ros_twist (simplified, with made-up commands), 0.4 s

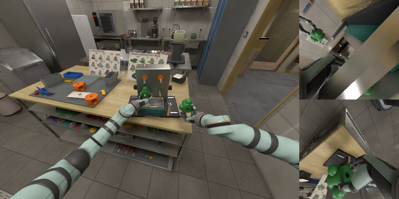R 553 -192 166, 100 0 0, 0 50 -87, 44, tips 13 11 105, 18 67 105, 4 68 105. L 716 50 135, 100 -3 3, 3 100 -6, 44, tips 12 -8 104, 17 -64 105, 4 -65 105. Base. Camera 157 2 548, 78 3 -63, 3 -100 -1

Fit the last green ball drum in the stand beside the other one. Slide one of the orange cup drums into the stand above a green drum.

right_twist: {linear: {x: 0.000, y: 0.000, z: 0.000}, angular: {x: 0.00, y: 0.00, z: 0.00}}
right_gripper: {position: 0.029}
right_thumb: {thumb_x: 0.000, thumb_y: 0.000, thumb_z: 0.000}
right_index: {index_x: 0.000, index_y: 0.000, index_z: 0.000}
right_middle: {middle_x: 0.000, middle_y: 0.000, middle_z: 0.000}
left_twist: {linear: {x: 0.000, y: 0.000, z: 0.000}, angular: {x: 0.00, y: 0.00, z: 0.00}}
left_gripper: {position: 0.032}
left_thumb: {thumb_x: -0.007, thumb_y: 0.090, thumb_z: 0.023}
left_index: {index_x: 0.001, index_y: -0.060, index_z: 0.017}
left_middle: {middle_x: 0.000, middle_y: -0.027, middle_z: 0.008}
cmd_vel: {linear: {x: 0.000, y: 0.000}, angular: {z: 0.000}}
